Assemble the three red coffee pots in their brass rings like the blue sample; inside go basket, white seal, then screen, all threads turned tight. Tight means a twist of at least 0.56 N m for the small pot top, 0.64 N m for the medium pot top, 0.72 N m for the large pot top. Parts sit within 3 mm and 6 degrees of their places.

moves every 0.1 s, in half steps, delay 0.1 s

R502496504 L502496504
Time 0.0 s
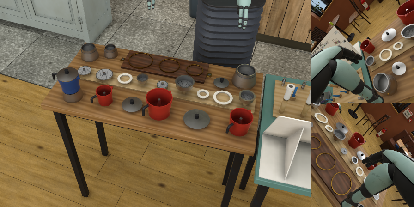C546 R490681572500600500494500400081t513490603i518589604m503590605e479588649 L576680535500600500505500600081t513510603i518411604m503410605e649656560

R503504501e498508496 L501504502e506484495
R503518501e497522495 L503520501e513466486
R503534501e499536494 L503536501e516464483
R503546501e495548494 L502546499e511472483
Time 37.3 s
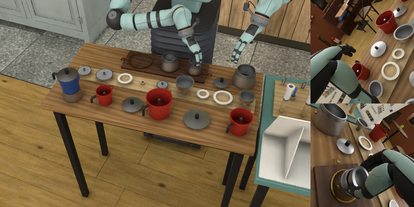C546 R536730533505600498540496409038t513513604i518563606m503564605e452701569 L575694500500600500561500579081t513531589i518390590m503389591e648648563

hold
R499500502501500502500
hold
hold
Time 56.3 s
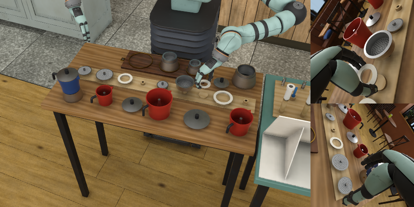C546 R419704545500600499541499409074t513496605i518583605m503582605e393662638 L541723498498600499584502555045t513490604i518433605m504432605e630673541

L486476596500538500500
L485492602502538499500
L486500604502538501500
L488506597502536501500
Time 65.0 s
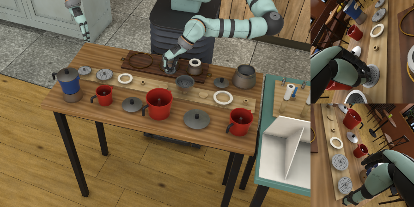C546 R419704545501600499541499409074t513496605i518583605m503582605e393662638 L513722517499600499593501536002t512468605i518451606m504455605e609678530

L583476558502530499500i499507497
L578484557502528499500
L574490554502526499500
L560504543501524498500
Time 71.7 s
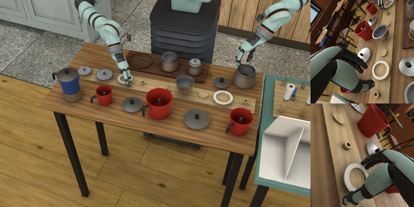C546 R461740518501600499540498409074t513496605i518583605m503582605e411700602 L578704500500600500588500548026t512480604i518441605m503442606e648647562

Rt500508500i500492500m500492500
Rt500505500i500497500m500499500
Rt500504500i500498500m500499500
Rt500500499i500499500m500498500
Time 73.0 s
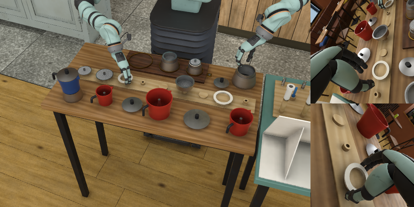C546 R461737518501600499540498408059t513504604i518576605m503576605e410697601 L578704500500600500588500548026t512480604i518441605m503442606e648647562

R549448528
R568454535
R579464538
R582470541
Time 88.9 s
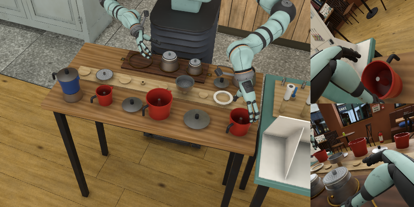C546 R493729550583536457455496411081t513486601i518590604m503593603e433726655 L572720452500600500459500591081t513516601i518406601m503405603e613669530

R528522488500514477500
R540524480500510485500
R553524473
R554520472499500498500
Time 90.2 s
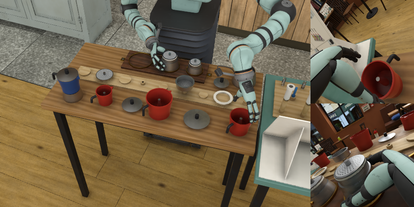C546 R508737541583528452450500413079t513493604i518581606m503586605e456735650 L572720452500600500459500591081t513516601i518406601m503405603e613669530

Ri500507499m501500500
Rt500512502i500493501m500497500
Rt501524501i499482501m500492500
Rt501533499i499477500m500487500
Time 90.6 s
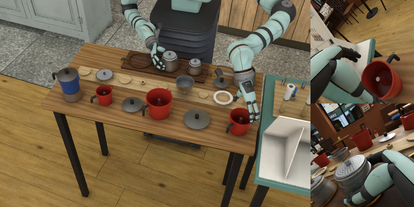C546 R508737541583528452450500413073t513497604i518581606m503585605e456735651 L572720452500600500459500591081t513516601i518406601m503405603e613669530

Ri499481500m500486500
Rt501533498m500486500
hold
hold
L497520505
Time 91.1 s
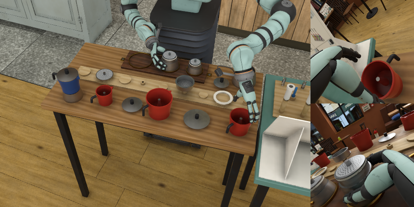C546 R508737541583528452450500413071t513498605i518579606m503584605e456735650 L572721452500600500459500591081t513516601i518406601m503405603e613669530

L495542505
L497544505
L499536502
L501518502
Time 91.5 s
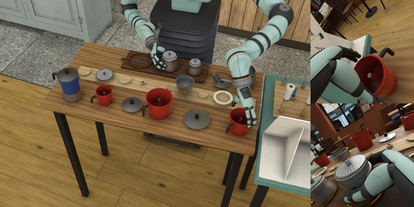C546 R508737541583528452450500413071t513498605i518580606m503584605e456735650 L572730453500600500459500591081t513516601i518406601m503405603e612674530

hold
L499498502
Lt500496502i500503502m500504502
Lt500491504i500508504m500509502
Lt500488504i500514504m500513502
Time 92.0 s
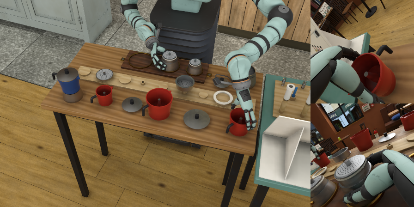C546 R508737541583528452450500413071t513498605i518579606m503584605e456735650 L572731453500600500459500591081t513514601i518407602m503407604e612674530

Lt500488502i500509502m500511501
Lt500501499i500499499m500506500
Rt500532498i500481500 Lt500497501i499505502m500501500
Lt500486503i499514503m500505500
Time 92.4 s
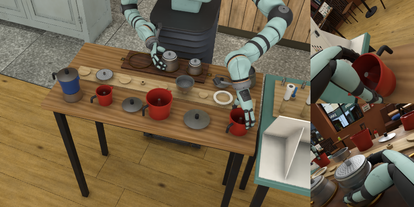C546 R508737541583528452450500413071t513498605i518579606m503584605e456735650 L572731453500600500459500591081t513509603i518412604m503417605e612674530

Lt501472503i499522503m500509500
L499492504t501468502i499523502m500510500
L497472505499504498500t501469502i499520502e504482499
L496448507499512498500m501510500
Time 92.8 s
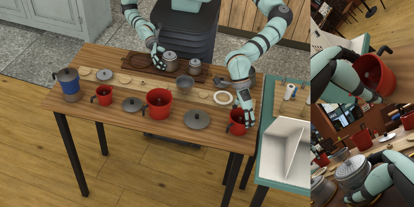C546 R508737541583528452450500413071t513498605i518579606m503584605e456735650 L572729453500600500461500592077t512507604i518416605m503418605e612673530

L487432520500524500500
L477426536500532500500
L465438552500536500500
L455452563501538502500
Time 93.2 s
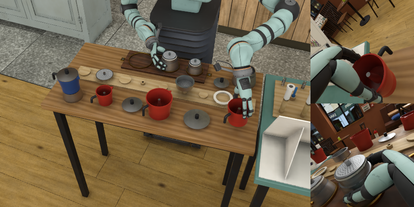C546 R508737541583528452450500413071t513498605i518579606m503584605e456735650 L568716458501600499478501598076t512506604i518416605m503418605e619666533

L451468568502538501500
L447478571502538499500
L446482574500538500500
L446486574500538500500
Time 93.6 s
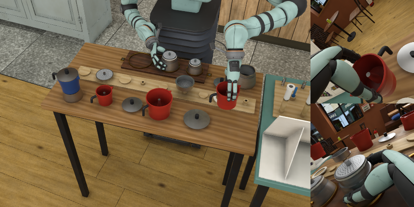C546 R508737541583528452450500413071t513498605i518579606m503584605e456735650 L557711473501600499507501600076t512506604i518416605m503418605e624664535

L446488574502538499500
L449488575502538501500
L449486575502538501500
L446486574501538502500
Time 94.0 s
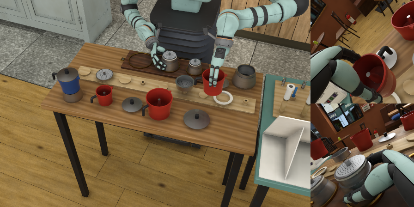C546 R508737541583528452450500413071t513498605i518579606m503584605e456735650 L546709489501600499535500594076t512506604i518416605m503418605e625663536

L444486574500538500500
L446486574502538499500
L446488574502538501500
L447488575501538502500
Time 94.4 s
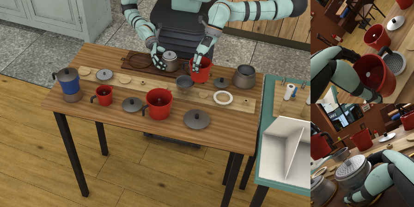C546 R508737541583528452450500413071t513498605i518579606m503584605e456735650 L533707507500600500563500578076t512506604i518416605m503418605e622664534

Rt499532498m501486500 L447486575500538500500
L446486574502538499500e470498482
L446488574502540501500
L447490575501538502500
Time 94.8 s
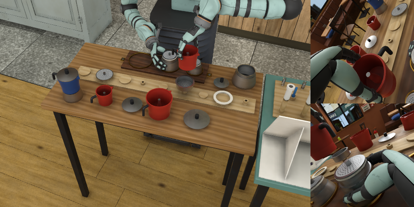C546 R508737541583528452450501413071t513498605i518579606m504583605e456735650 L523705521500600499581500559076t512506604i518416605m503418605e615664530

L449492575500538500500
L449496571500538500500
L457510560500532500500
L468520547502526501500
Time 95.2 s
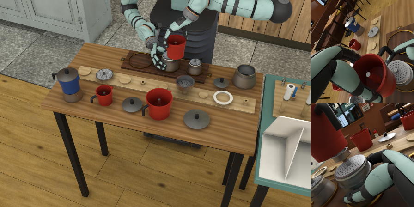C546 R508737541583528452450501413071t513498605i519579606m504583605e456735650 L511705537501600499595500531076t512506604i518416605m503418605e604667526

L483514528502516501500
hold
hold
hold
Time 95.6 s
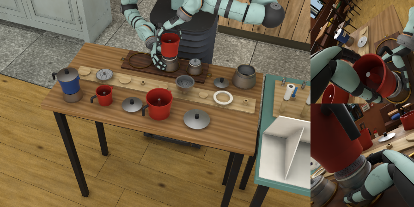C546 R508737541583528452450501413071t513498605i519579606m504583605e456735650 L508708541500600500597500524076t512506604i518416605m503418605e602670526

hold
L500498500506500500500
L499502498513500501500
L499514498
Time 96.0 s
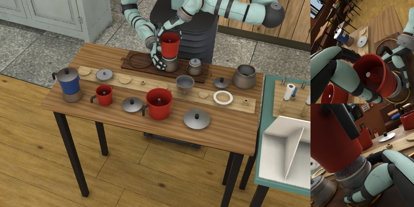C546 R508737541583528452450501413071t513498605i519579606m504583605e456735650 L508708540500600505597499524076t512506604i518416605m503418605e603670526

L500524500502500501500
L501524502
L501520502
L501510502t502471502i498519502m501511500
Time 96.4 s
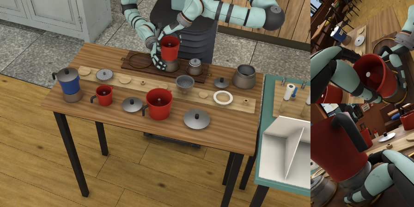C546 R508737541583528452450501413071t513498605i519579606m504583605e456735650 L508714540499600506597499524076t512506604i518416605m503418605e603675527

hold
hold
L499498502500514500500
L499498502500526500500
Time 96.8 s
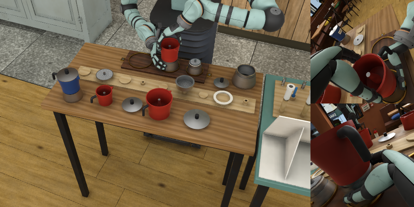C546 R508737541583528452450501413071t513498605i519579606m504584605e456735650 L508714540500600506598499520077t513507604i517416605m503418605e604675527

L499496502500530500500
L499498502500532500500
L499498502500532500500
L499496502500532500500
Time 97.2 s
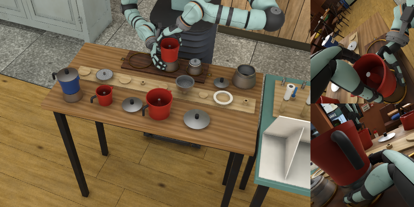C546 R508737541583528452450501413071t513498605i519579606m504583605e457735650 L508714540501600506600499497076t514506604i517416605m503418605e603674527

Rt500531498i499481500 L499498502500532500500t499471501i500518502m502510500
L499498502500532500500
L499496504500532500500
L499498504500532500500
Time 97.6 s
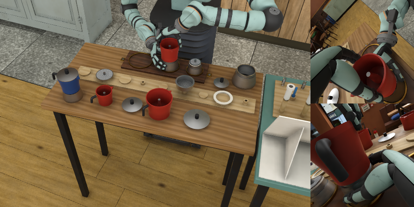C546 R508737541583528452450501413071t513498605i518579606m504583605e457735651 L508714540502600506597499475076t514506604i518416605m503418605e601675527

L499498502500532500500t498472501
L499496502500532500500
L499496504500532500500
L499498504500532500500
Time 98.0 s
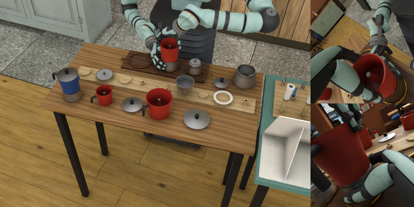C546 R508737541583528452450500413071t513498605i518579606m504583605e457735651 L508714540504600505587499450076t512506604i518416605m503418606e597676526

L499498502500532500500
L499496502500532500500
L501496504499532498500
L499498504499532498500
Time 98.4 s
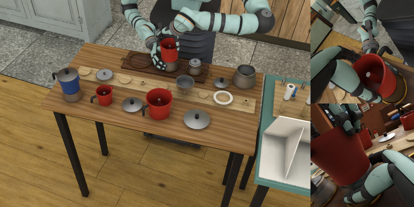C546 R508737541583528452450500413071t513498605i518579606m504583605e457735651 L508714541505600504572499430076t512506604i518416605m503418606e592676525

L499498502500532500500
L501496504500532500500
L501498504498532501500t501471502m501511500
L499498502498530501500
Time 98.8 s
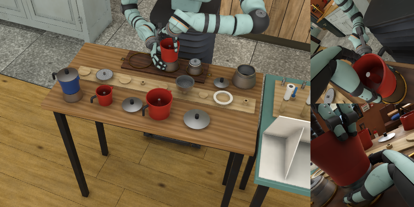C546 R508737541583528452450500413071t513498605i518579606m504583605e457735651 L508714541505600503555499417076t512506604i518416605m503418606e587675525

L499496502500530500500
L501498504499532498500
L501498504499532498500
L501498504500532500500
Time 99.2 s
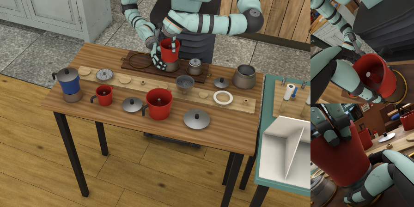C546 R508737541583528452450500413071t513498605i518579606m504583605e457735651 L508714541506600501534499406076t512506604i518416605m503418606e581674524

L501498504500532500500
L501498504500532500500
L501498502500532500500
L501498504500530500500t500478502i499513502m501508500
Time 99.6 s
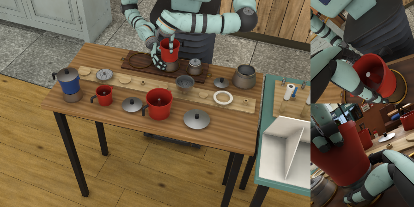C546 R508737541583528452450500413071t513498605i518579606m504583605e457735651 L508714541506600500507500400076t512506604i518416605m503418606e575672524

L501498504498518499500t500493501i500504501m500503500
Lt500501500i500499500m500499500
Lt500501500i500499500
L502498501500500500500t499501500i500499500m500498500
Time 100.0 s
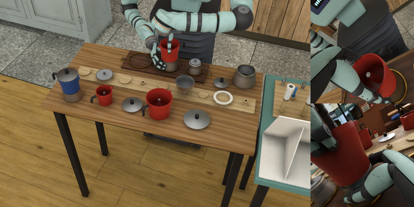C546 R508737541583528452450500413071t513498605i518579606m504583605e457735651 L508715541506600499499499400081t513510603i518414605m503417606e573672524

Lt500501500i500498500m500497500
Lt500503499i500496499m500493500
Lt500505498i500494498m501492499
Lt500505498i500495498
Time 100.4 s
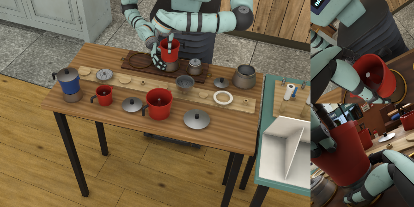C546 R508737541583528452450500413071t513498605i518579606m504583605e457735650 L508715541506600499499499400081t513513602i518409604m503411606e574672524

Lt500501499i500498499
Lt500499500i500501500m500499499
Rt501531498m499486500
hold
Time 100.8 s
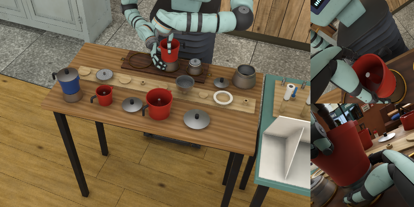C546 R508737541583528452450500413071t513498605i518579606m504583605e457735650 L508715541506600499499499400081t513514602i518409603m503408604e574672524

hold
L501496502
hold
L501492502501500502500
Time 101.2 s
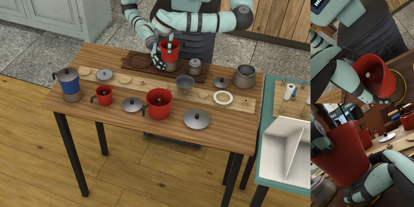C546 R508737541583528452450500413071t513498604i518579606m503583605e457735650 L508714541506600499499499400081t513513602i518409603m503408604e574672524

L504476501502500508500
L506464498501494512500
L506472500500458508500
L503488503501420504500
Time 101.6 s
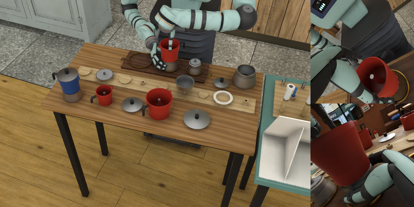C546 R508737541583527452450500413071t513498604i518579606m503583605e457735650 L509709541500600500513500401081t513513602i518409603m503408604e580671524

L501496502501402502500
L501498502500398500500e578518511
L501498502500398500500
L501498502501400502500
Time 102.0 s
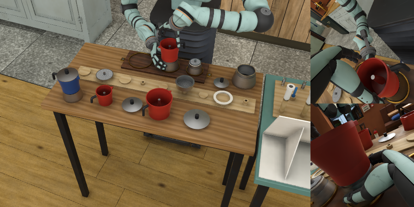C546 R508737541583528452450500413071t513498604i518579606m503583605e456735651 L509709541501600499577499437081t513513602i518409603m503408604e596674525

L499498502501400502500
L499498504501398502500e528484504
L499496504499398502500
L499496502498400501500
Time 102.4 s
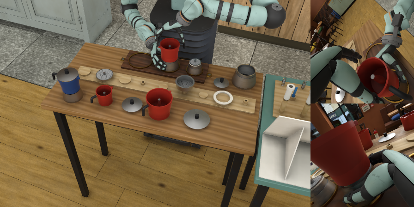C546 R508737541583528452450500413071t513498604i518579606m503583605e456735650 L509709541501600500600499509081t513513602i518409603m503408604e603670526

L497496503500400500500e457486487
L497498503498398501500
L498498501498398501500
L498496501498398501500
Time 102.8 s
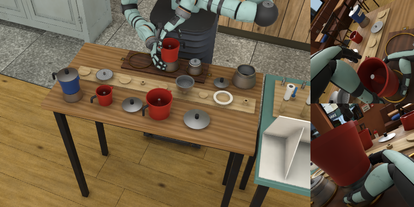C546 R508737541583528452450500413071t513498604i518579606m503583605e457735650 L509710541500600502558499582081t513513602i518409603m503408604e590664523

Rt500531498 L497496503498400499500
L497500503498408499500
L500518500498442499500e427444513
L502536499497478497500e464488506
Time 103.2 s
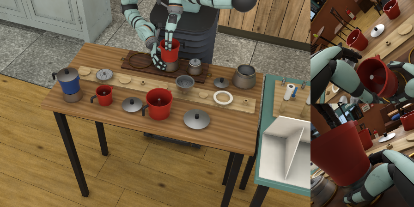C546 R508737541583527452450500413071t513498604i518579606m503583605e457735650 L508712541499600501509499600081t513513602i518409603m503408604e570649524

L502526501e484506502
L501506502e498504499
Le500502500
Lt500497501i500502501m500503501
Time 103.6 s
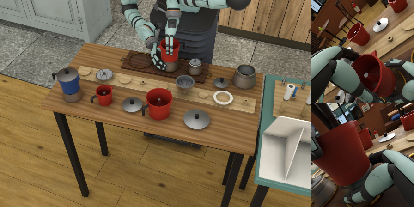C546 R508737541583528452450500413071t513498604i518579606m503583605e457735650 L508715541500600500507500600081t513513602i518409603m503408604e568649524

Lt500492502i500508502m500509501
Lt500489502i500511502m500512501
Lt500491502i500506501m500511500
Lt500495501i500503501m500501500
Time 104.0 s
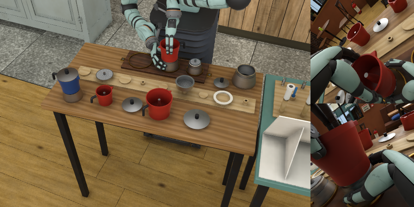C546 R508737541583528452450500413071t513498604i518579606m503583605e457735650 L508715541501600500507500600078t513506604i518415605m503416605e568649524

Lt500483502i500509502m500503500
Lt501471502i499518503m500508501
Lt501463500i499524502m500512501
L501498502500508500500t501464499
Rt499530498 L501498502500542500500m501512500
L501500502500580500500
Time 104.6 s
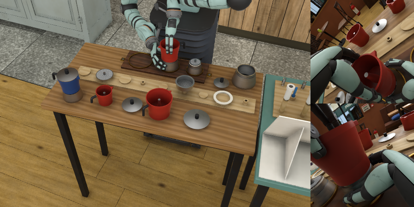C546 R508737541583527452450500413071t513498604i518579606m503583605e457735650 L508715541501600500528500596076t513504604i518416605m502416605e572652523

L502500501501596502500
L504500501501600502500
L502500501500602500500
L501500502500602500500
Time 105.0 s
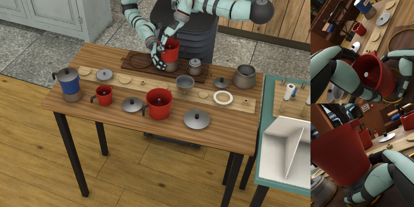C546 R508737541583528452450500413071t513498604i518579606m503583605e457735650 L509715541501600500581499558076t513504604i518415605m503416605e595665524

L501500502502602499500
L501500502502602501500
L500500500502602501500
L500500500500600500500
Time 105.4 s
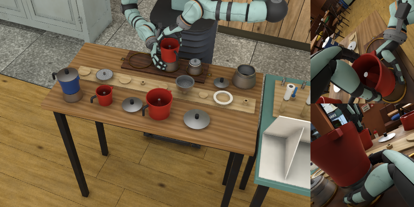C546 R508737541583528452450500413071t513498604i518579606m503583605e457735650 L509715541500600500599499485076t513504604i518415604m503415605e603663525

R499498502500500500500 L500500500500600500500
L500500500502600499500
L498500501502600499500t500467499i499525502
L499500502500594500500
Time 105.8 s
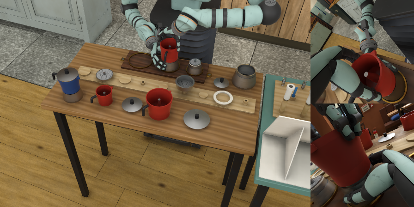C546 R508737541583528452450500414071t513498604i518579606m503583605e457735651 L509715541499600500555501416076t513504604i518415604m503415605e593667524

L499500502500560500500
L499500502499522498500
hold
hold
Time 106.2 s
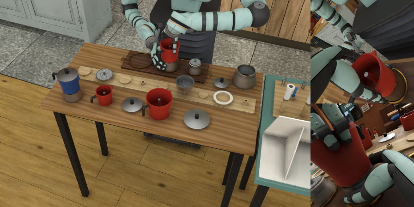C546 R508737541583528452450500414071t513498604i518579606m503583605e457735651 L509715541500600500539500408076t513504604i518415605m503415605e587667523

L501500502500544500500
L501500502500578500500
L499500502498556499500
L499500502498522499500
